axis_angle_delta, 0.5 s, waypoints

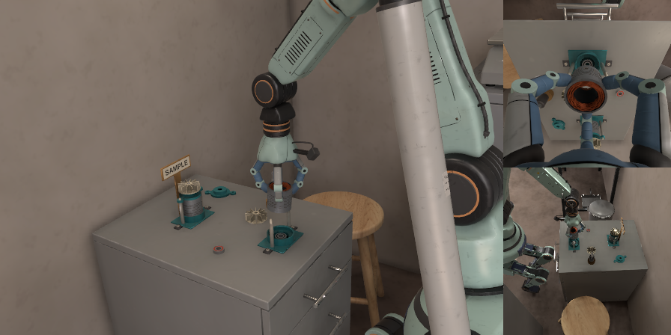R 386 32 126, -1 0 -100, 32 95 0, 50, tips 0 -34 140, 27 16 134, -30 17 136. Base. Camera -290 747 624, 67 -63 -40, -70 -71 -6

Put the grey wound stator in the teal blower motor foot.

position: 0.4 0.4 -3.5; rotation: -0.58 0.82 0.00 4.9; gripper: 3.5; thumb: 0.0 3.1 -1.9; index: -3.0 -1.7 -1.9; middle: 3.4 -2.0 -2.6
base: 0.0 0.0 0.0
